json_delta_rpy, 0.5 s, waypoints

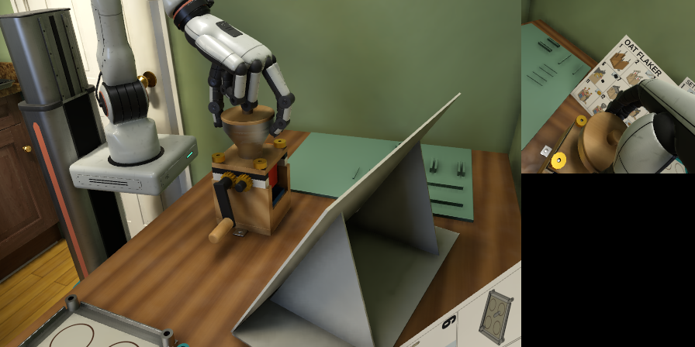R 539 -306 211, 0 0 -100, 99 -15 0, 98, tips 22 4 177, 34 123 178, 9 123 178, -14 61 80, -31 59 72. Base. Camera 763 -972 463, -26 85 -46, 96 27 -6

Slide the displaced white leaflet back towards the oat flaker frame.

{"arm": {"position": {"x": 0.1, "y": 0.0, "z": 0.3}, "grip": 0.90, "thumb": {"thumb_x": -0.1, "thumb_y": -9.8, "thumb_z": 0.0}, "index": {"index_x": -1.0, "index_y": 15.0, "index_z": 0.0}, "middle": {"middle_x": 0.0, "middle_y": 15.0, "middle_z": 0.0}, "ring": {"ring_x": 0.1, "ring_y": -3.7, "ring_z": 13.2}, "little": {"little_x": 1.0, "little_y": -3.4, "little_z": 10.5}}, "base": {"forward": -0.2, "left": 0.1, "turn_left": 0.0}}
